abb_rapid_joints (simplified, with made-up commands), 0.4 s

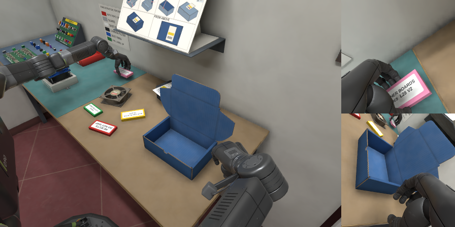R joints 86 56 -83 72 129 -59 -77, 582 -283 119, 22 16 -96, 22 95 21, 30, tips 15 25 124, 21 69 125, 4 70 125, -13 69 122, -28 72 109. L joints 63 53 -42 48 58 -56 6, 613 584 41, 0 0 -100, -95 -32 0, 51, tips 16 -14 124, 21 -79 125, 4 -79 125, -13 -79 121, -28 -76 109. Torso joints 252. Base. Camera 271 -526 643, 39 66 -64, 85 -53 -3
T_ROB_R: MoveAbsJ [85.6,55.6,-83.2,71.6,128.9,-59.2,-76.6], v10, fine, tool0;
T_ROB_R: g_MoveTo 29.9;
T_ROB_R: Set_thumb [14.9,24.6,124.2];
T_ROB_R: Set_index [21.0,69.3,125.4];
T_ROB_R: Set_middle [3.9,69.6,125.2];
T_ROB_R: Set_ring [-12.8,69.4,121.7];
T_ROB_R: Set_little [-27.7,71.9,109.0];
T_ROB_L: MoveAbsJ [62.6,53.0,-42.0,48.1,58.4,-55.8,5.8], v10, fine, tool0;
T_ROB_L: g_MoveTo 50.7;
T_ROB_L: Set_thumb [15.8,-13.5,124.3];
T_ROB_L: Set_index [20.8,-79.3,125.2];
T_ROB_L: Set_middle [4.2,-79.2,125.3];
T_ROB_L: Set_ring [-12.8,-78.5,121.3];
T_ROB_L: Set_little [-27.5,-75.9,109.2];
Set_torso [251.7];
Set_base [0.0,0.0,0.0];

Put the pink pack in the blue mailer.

T_ROB_R: MoveAbsJ [85.4,55.5,-83.2,71.4,129.0,-59.2,-76.9], v10, fine, tool0;
T_ROB_R: g_MoveTo 30.0;
T_ROB_R: Set_thumb [15.0,24.8,124.4];
T_ROB_R: Set_index [21.0,69.8,125.7];
T_ROB_R: Set_middle [3.9,69.8,125.3];
T_ROB_R: Set_ring [-12.9,69.3,121.8];
T_ROB_R: Set_little [-27.6,71.7,109.0];
T_ROB_L: MoveAbsJ [66.1,57.1,-43.0,61.2,57.8,-65.4,12.6], v200, fine, tool0;
T_ROB_L: g_MoveTo 35.9;
T_ROB_L: Set_thumb [16.2,-28.6,122.4];
T_ROB_L: Set_index [20.7,-70.7,124.3];
T_ROB_L: Set_middle [4.3,-75.2,124.8];
T_ROB_L: Set_ring [-12.6,-75.7,120.8];
T_ROB_L: Set_little [-27.5,-75.7,109.2];
Set_base [0.1,-0.2,0.0];
